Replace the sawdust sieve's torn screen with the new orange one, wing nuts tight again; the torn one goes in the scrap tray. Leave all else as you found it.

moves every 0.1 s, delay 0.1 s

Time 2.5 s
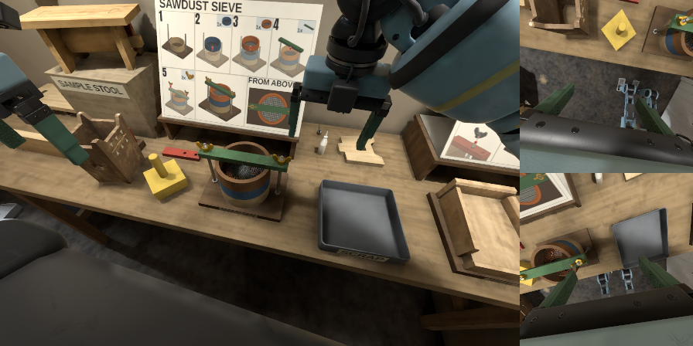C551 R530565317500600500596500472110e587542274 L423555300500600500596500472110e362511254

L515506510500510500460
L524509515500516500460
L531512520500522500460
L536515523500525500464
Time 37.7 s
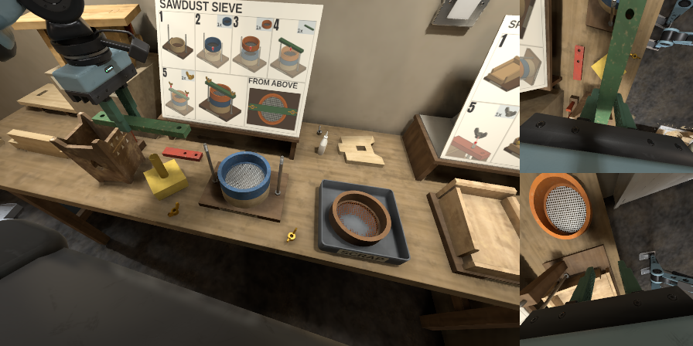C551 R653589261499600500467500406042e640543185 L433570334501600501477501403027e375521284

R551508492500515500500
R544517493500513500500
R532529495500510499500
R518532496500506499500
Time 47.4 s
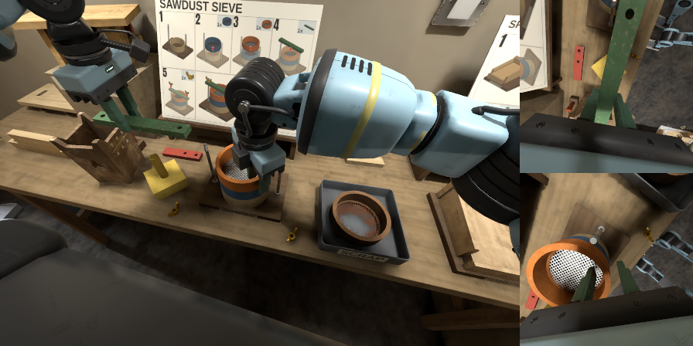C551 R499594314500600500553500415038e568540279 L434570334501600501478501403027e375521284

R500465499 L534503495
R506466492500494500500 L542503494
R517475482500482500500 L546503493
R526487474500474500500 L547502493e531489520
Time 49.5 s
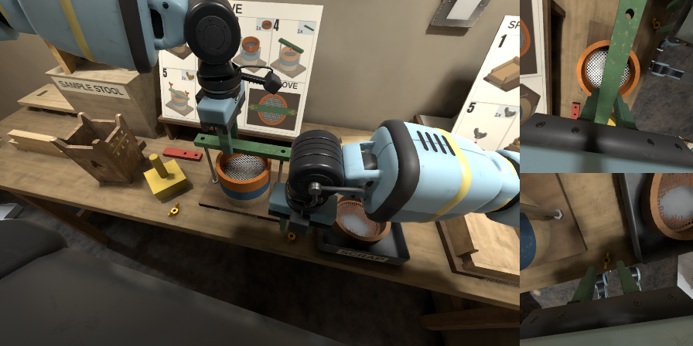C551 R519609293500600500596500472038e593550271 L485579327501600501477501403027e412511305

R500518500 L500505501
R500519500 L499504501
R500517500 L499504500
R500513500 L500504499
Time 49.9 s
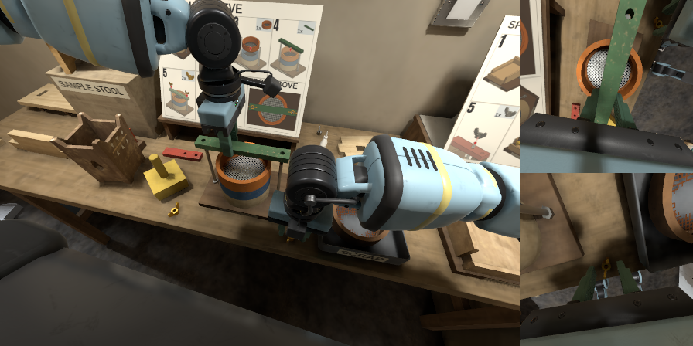C551 R519617293500600500596500472038e593554271 L485581328501600501477501403027e412512305

R500507500
hold
L500500500
hold
R500500500500500500462
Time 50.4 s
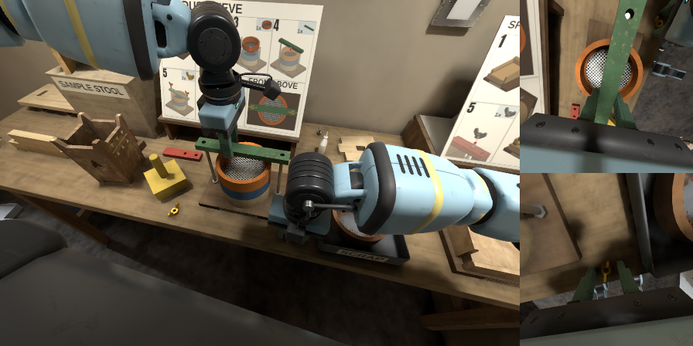C551 R519619293500600500596500472038e593556271 L485582327501600501477501403027e412512306

L499503500501500498500
L498506499502500497500
L499508499501500497500
L499509499
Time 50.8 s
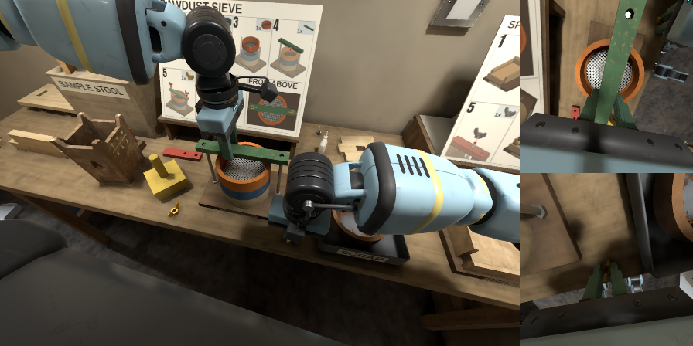C551 R519619293500600500596500472015e593556270 L485584327503600502477503403027e410513305

L498511499
L498510499500500501500
L499509499499500503500e506509505
L500508500497500505500e509511507
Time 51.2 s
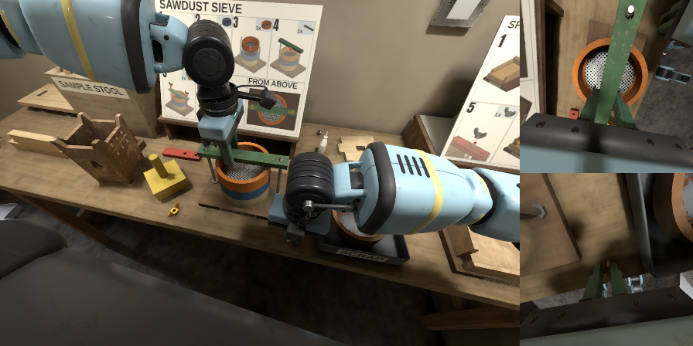C551 R519619293500600500596500472015e593556270 L485588327504600502477503403027e410514306

L500505500
L500502499
hold
hold
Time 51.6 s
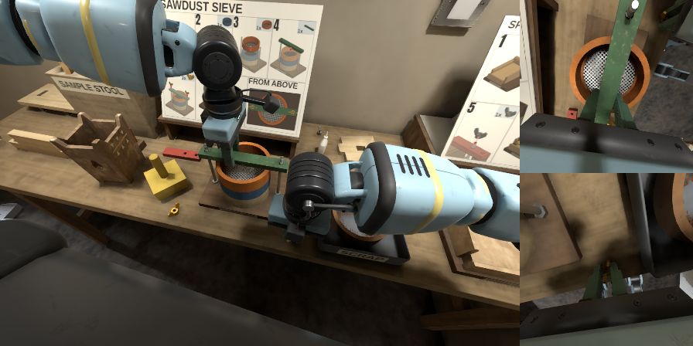C551 R519619293500600500596500472015e593556271 L485589327501600500477500403027e412517307

R500491500 L500501500499500501514
R500480500 L500501500500500501513
R500469500
R500462499 L500498500500500500500
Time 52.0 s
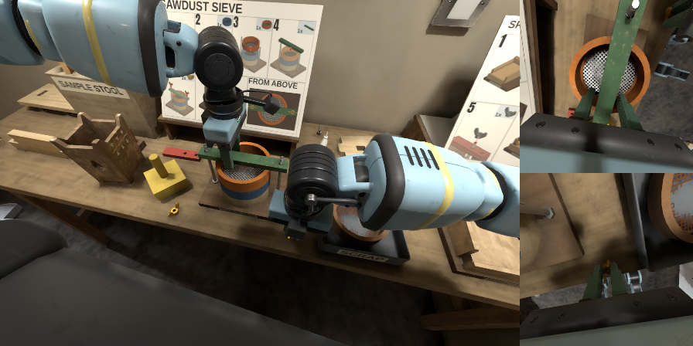C551 R519613293500600500596500472015e593554271 L485590327500600500477500403040e413517308

R500459498e500474502 L500490500
R500458498 L500479500
R500458499 L498468499500497500500
R499458501 L494463498500493500500
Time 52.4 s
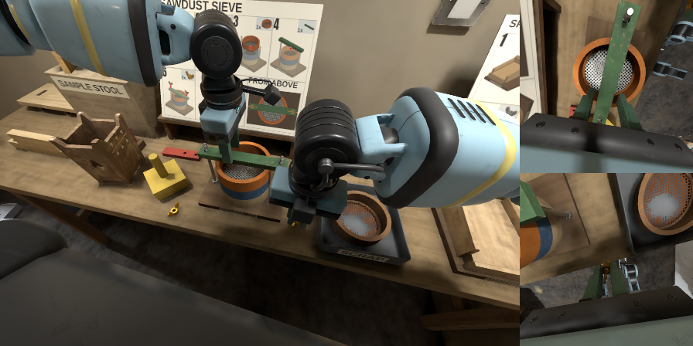C551 R519595292500600500596501472015e594543271 L485583327500600500478500402040e412515307

R498459505 L487475494500483500500
R497460511 L480490490500472500500
R495466522 L476499489500468500500
R492473534 L475500490500467500500e475499488
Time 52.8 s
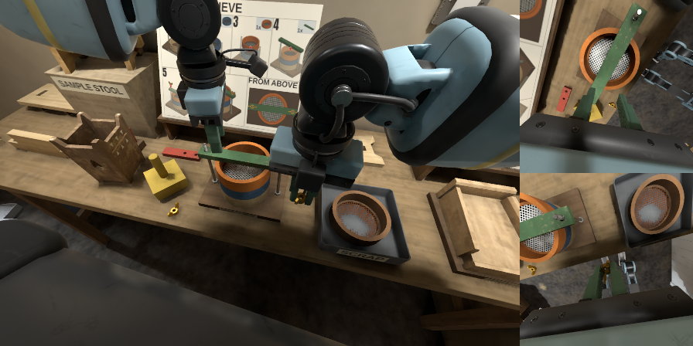C551 R518577295500600500596501472015e592534272 L478574324500600500509500400040e407509302

R490485542 L475500490499467500500e476501488
R490495547 L476500490499467500500e477500487
R491504543 L476500489500467500500e477500486
R492511535 L476500488500467500500e477501485
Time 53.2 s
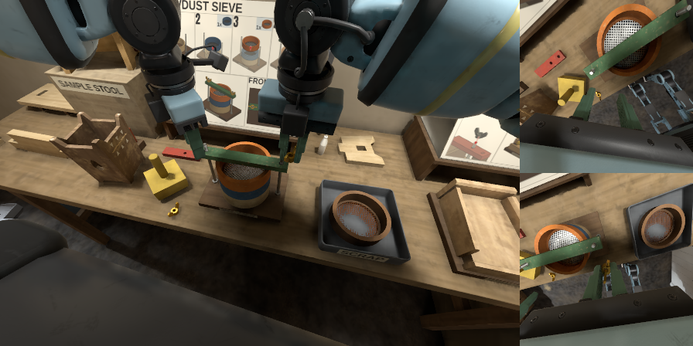C551 R515571311500600499596500472015e581530275 L469574320500600500551500414040e396508296

R496516520 L476500488500467500500e477502484
R499517507 L476501489500467501500e478504484
R500511501 L476501489500467501500
R500504500 L476504488500467500500
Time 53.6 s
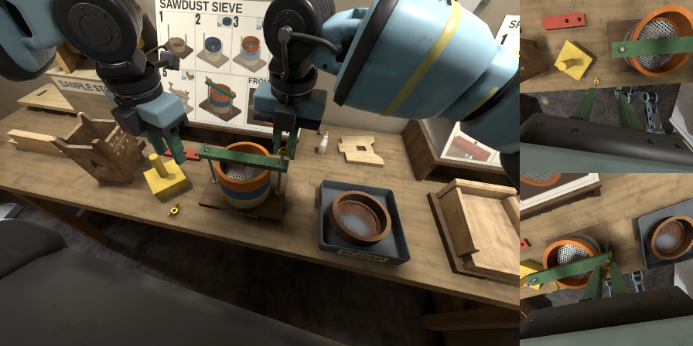C551 R513577321500600500596500472015e575533277 L457574315500600501589500455040e386509289

R500500500 L477515488500468500500
L480529489499471500500
L487541494500481500500
L494549498500492500500e496519506
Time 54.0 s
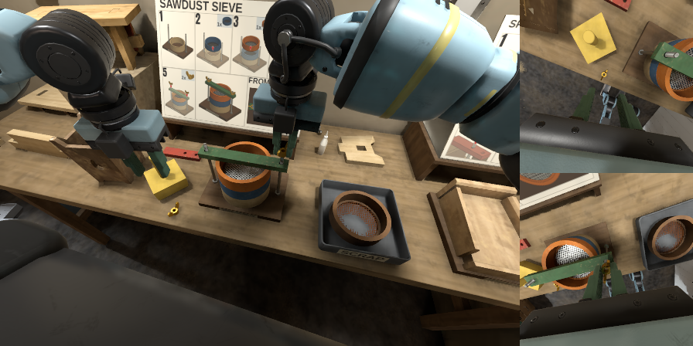C551 R513578321500600500596500472015e576533277 L447583310500600500600500499040e377514283

L499551499e503518512
L501547499e506515513
L500536499
L500523500
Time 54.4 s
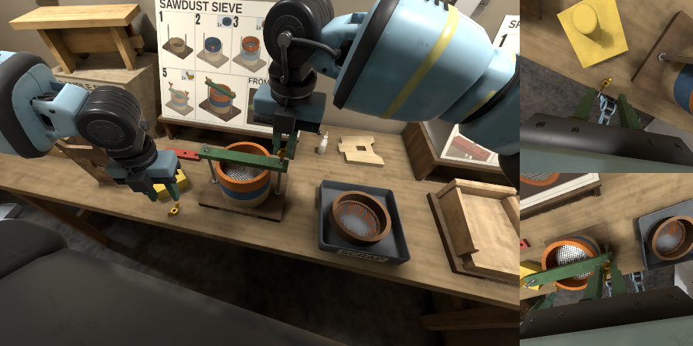C551 R513578321500600500596500472015e576533277 L447605309500600500600500502040e377522287

L500511500
hold
hold
hold
hold
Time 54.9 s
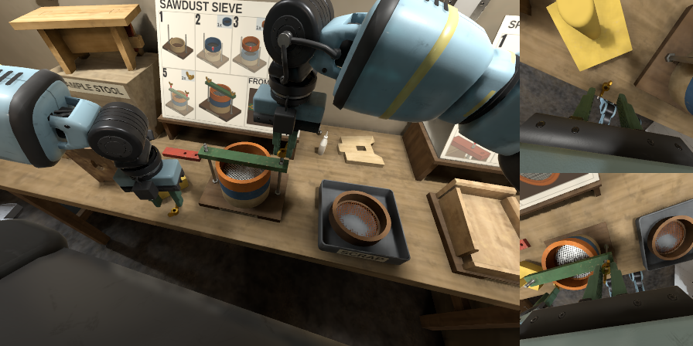C551 R513578321500600500596500472015e575533277 L447609310500600500600500502040e378524289

R500501500
R500503499
R500504499500497500500
R500505500500493500500
R500505500500490500500
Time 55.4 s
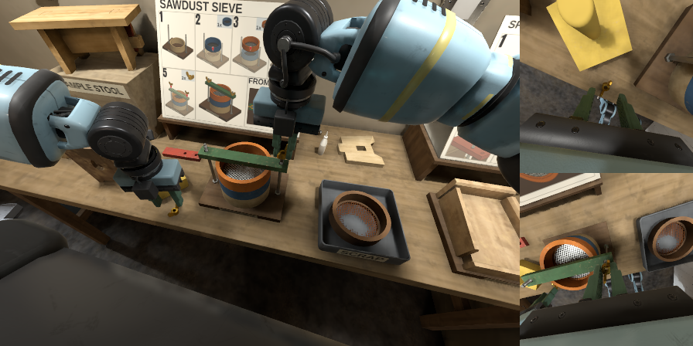C551 R513579321500600500597500475015e576534277 L447609310500600500600500502040e378524289

R500505500500489500500
R500503499499493500500
hold
hold
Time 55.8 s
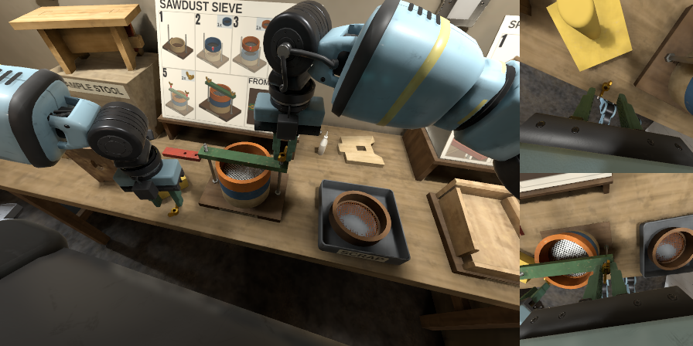C551 R513581321500600500599500487015e576535277 L447609310500600500600500502040e378524289

R500504499 L500506499
R500507499 L500513499
R500508499 L499518500
R500506499500503500500 L499520500
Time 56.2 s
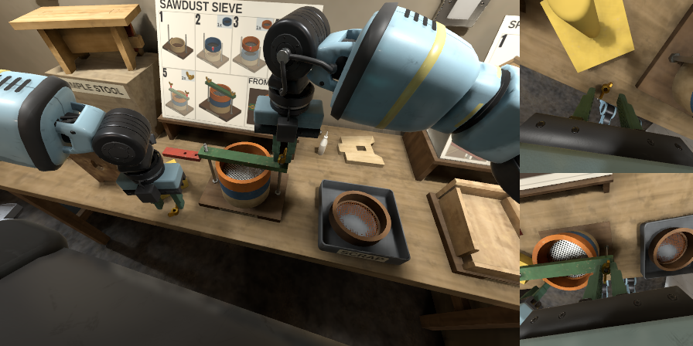C551 R513583321500600500599500487015e576536277 L447613309500600500600500502040e379525290

R500503499500522500500 L500517500500501500500
R500501499500542500500 L500512500
R500501499500552500500 L500507500
R500501499499554500500
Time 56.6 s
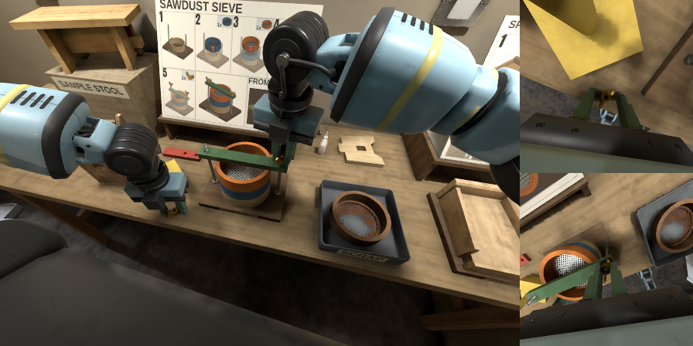C551 R513583321500600500590500456015e576536277 L447619309500600500600500501040e381527292

R500501499499553500500
R500501499500549500500
R500501499500531500500
R501501499500512500500
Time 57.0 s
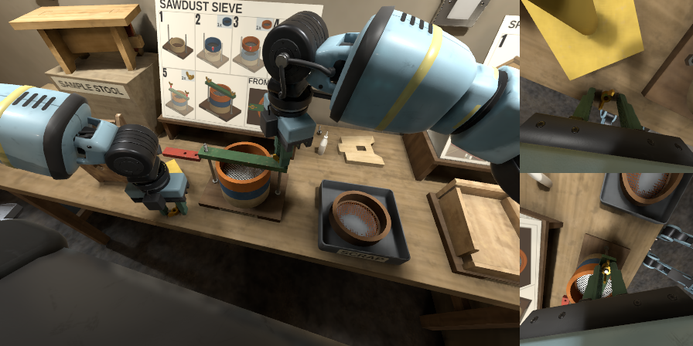C551 R512583321500600500528500404015e576536277 L447620310500600500600500501040e381527293

hold
hold
R500501499499500500533 L500500500500500500460
hold
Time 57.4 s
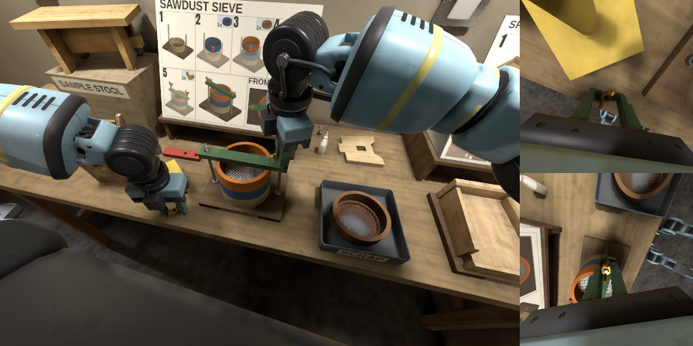C551 R513583321500600500524501403016e576536277 L447620310500600500600500501038e381527293

hold
hold
R501499499 L500498500
R502494495e505494498 L500489499
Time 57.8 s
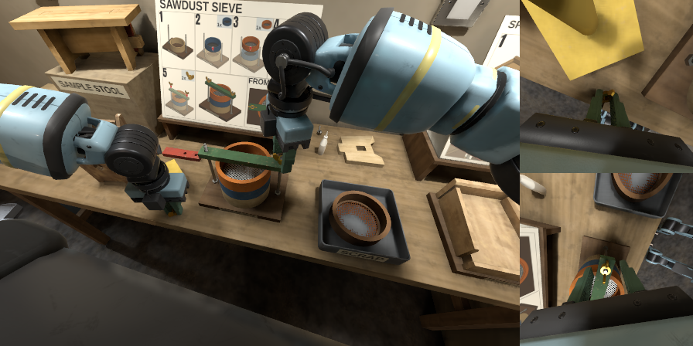C551 R513584321500600500524500403048e576536277 L446620310500600500600500501015e381527293

R504490491e508491497 L500478499
R514492492501499500500 L500467500
R523498495500497500500 L500460501e492490488
R520501490499496500500 L501457500
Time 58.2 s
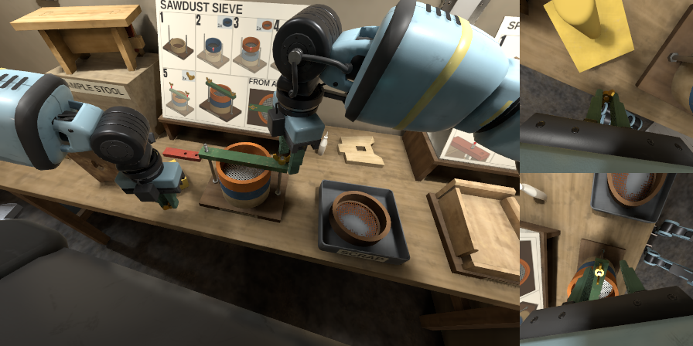C551 R517581318500600501525501403048e580534276 L447608310500600500600500501015e379524290

R509501481500497500500 L500456500
R494500479500497500500 L499455500
R483500481499496499500 L500457502
R475500489499496500500 L502460513
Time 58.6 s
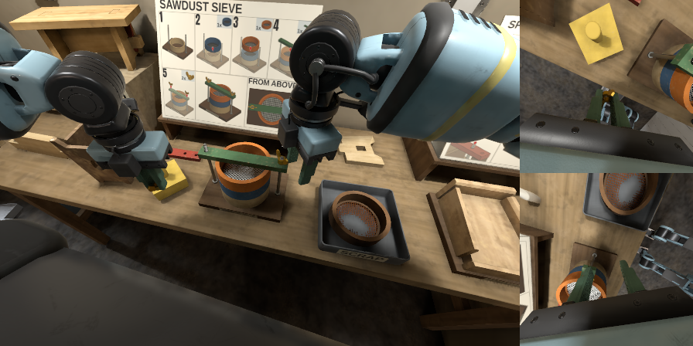C551 R518581311500600500530500405048e587534274 L446589310500600500600500501015e375519284

R474500499500496500500 L503466526e510487504
R481500511500497500500 L503478537e514491510
R491501520500497500500 L501491542
R505501523500496500500 L501497535
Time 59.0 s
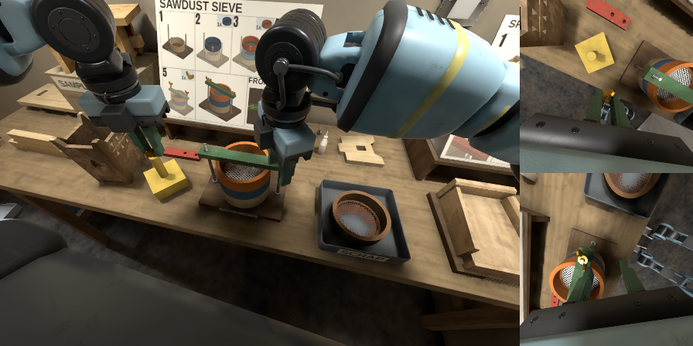C551 R510581311500600500534500406047e579534277 L448576320500600500600500501015e379513285

R517502521500496500500 L501499524
R525501513501497500500 L501500512
R528500503501497500500
R522500491500497500500
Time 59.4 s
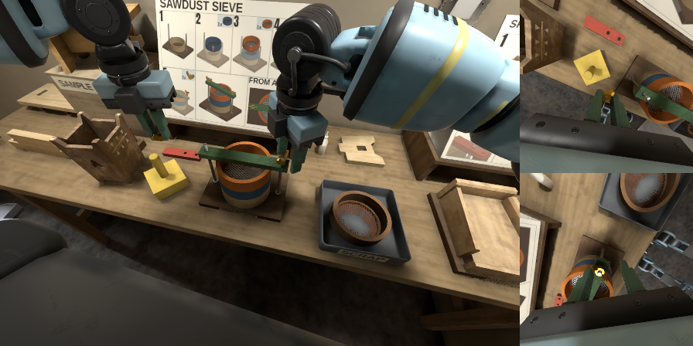C551 R517581319500600500540500408048e580534276 L448575331500600500600500501015e384511289

R512500482500497500500
R499500478500497500500
R486501478500496500500
R476501486499496499500
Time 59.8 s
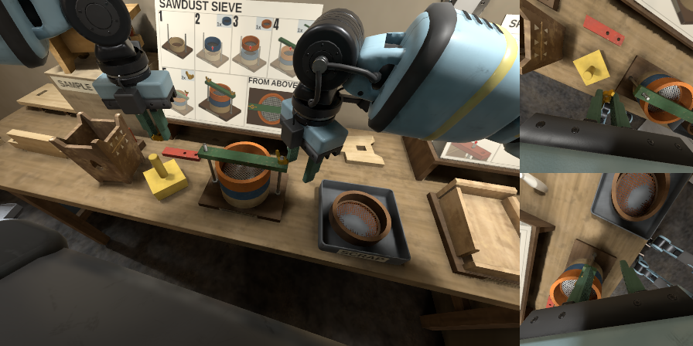C551 R520581312499600501545501411048e587535274 L448575331500600500600500501015e384511289

R472501497499496499500
R478500509500497500500
R489500519500497501500
R503500523500496501500
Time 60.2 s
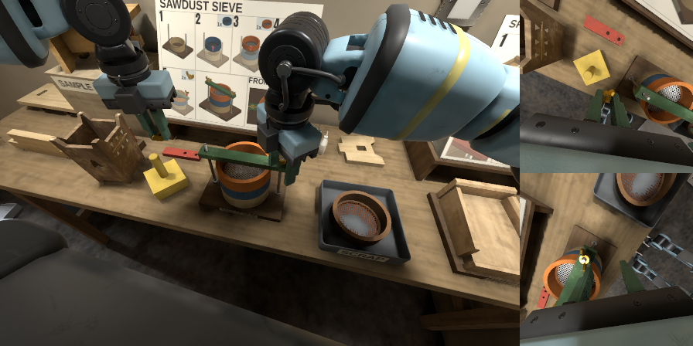C551 R511581312500600500549500413047e579535276 L448575331500600500600500501015e384511289

R516500522500496500500
R524500516500497500500
R527501506501497500500e520498494
R522501492501497500500
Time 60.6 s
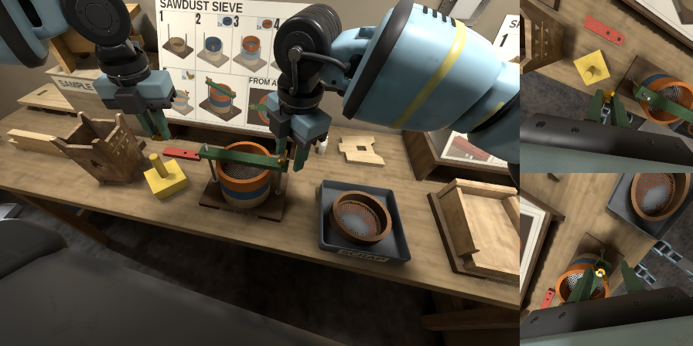C551 R516581320500600499553499415048e579535276 L448575331500600500600500501015e384511289

R513500482500497500500
R500500477500496500500
R488499477500496500500
R478499484499496499500
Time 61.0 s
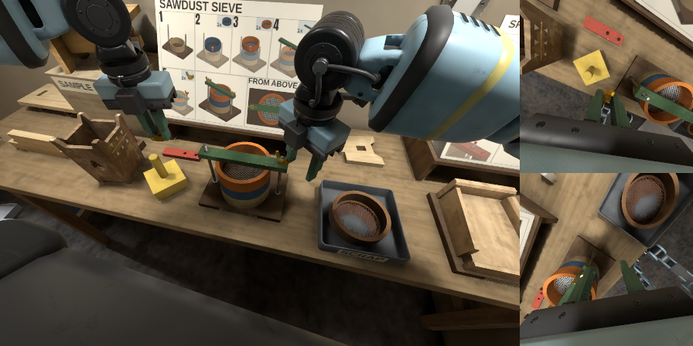C551 R521582313499600501558501419048e587535274 L448576331500600500600500501015e384511289

R473499493499496500500
R478501507500497500500
R488502518500497500500
R501502524500496500500
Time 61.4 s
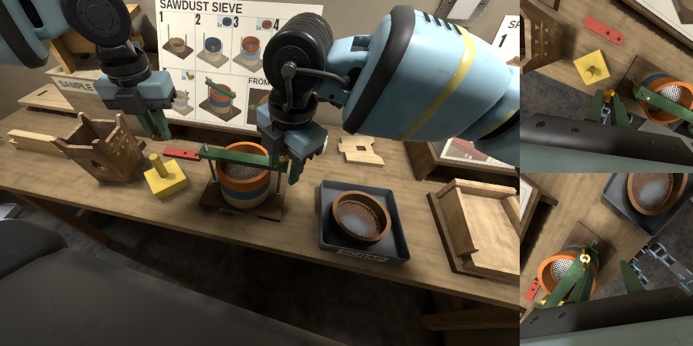C551 R512582312500600500562500422047e580535276 L448576331500600500600500501015e384511289

R513502525500496501500
R522501518500497501500
R526500509501497500500
R523500495501497499500
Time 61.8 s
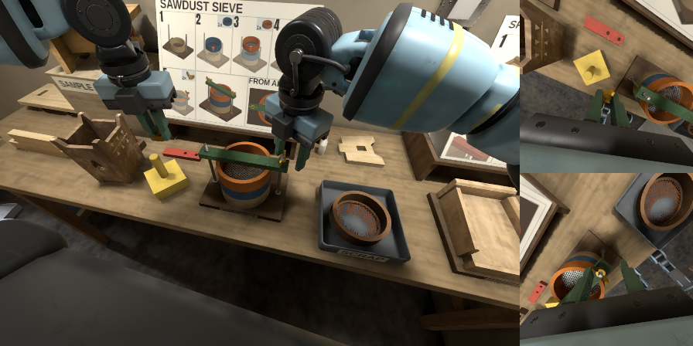C551 R518582321499600500567500425048e580536276 L448576331500600500600500501015e384511289

R516499483500497499500
R504499476500497500500
R491499475500496500500
R480500482499496500500
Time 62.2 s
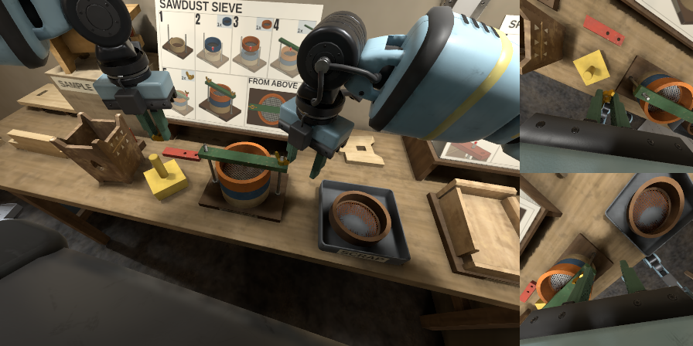C551 R522582314500600501570501429048e587536274 L448576331500600500600500501015e384511289

R474500492499496500500
R478501507500496500500
R487501517500496500500
R500501522500497500500
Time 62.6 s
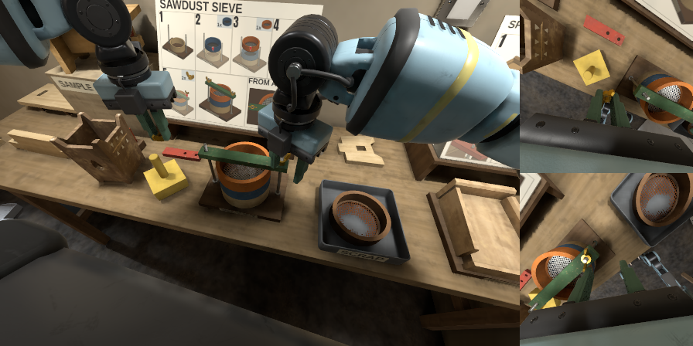C551 R513582313500600500574500433047e582536276 L448576331500600500600500501015e384511289

R509500523500497500500
R504497517
R495493509
R492487503
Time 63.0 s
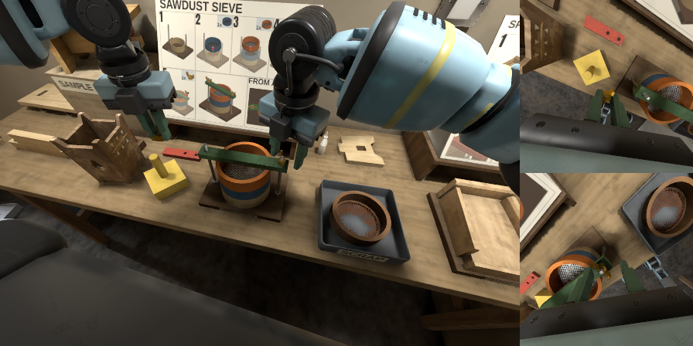C551 R514581321500600499576500436048e577536277 L448576331500600500600500501015e384511289

R497483500
R500488500
hold
hold
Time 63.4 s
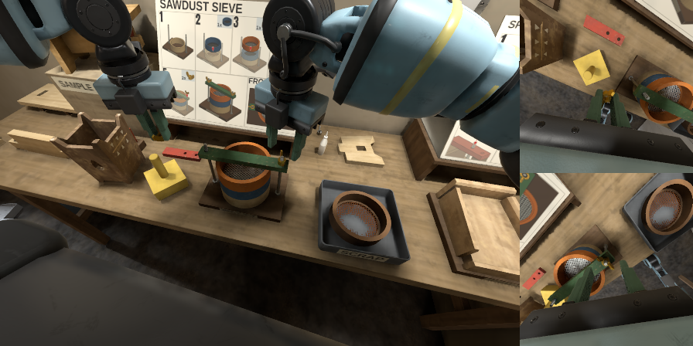C551 R513576321500600500576500435048e575532277 L448576331500600500600500501015e384511289

hold
R506499496 L506494500
R513497493 L515489501
R523498489 L530490501
R529500486e531498490 L541495501
